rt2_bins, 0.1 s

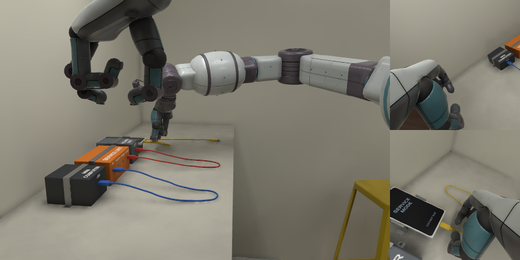R 724 -690 41, 21 12 -97, -16 -97 -16, 7, tips 24 39 133, 26 78 136, 9 54 93. L 725 6 274, 0 0 -100, -97 22 0, 16, tips 24 -32 133, 25 -84 135, 9 -54 93. Base. Camera 642 443 337, -5 -97 -22, -100 5 0

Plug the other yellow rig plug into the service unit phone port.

0 124 126 133 127 129 143 240 128 128 128 128 128 128 128 128 128 128 128 128 128 128 128 219 128 128 128 128 128 128 128 128 128 128 128 128
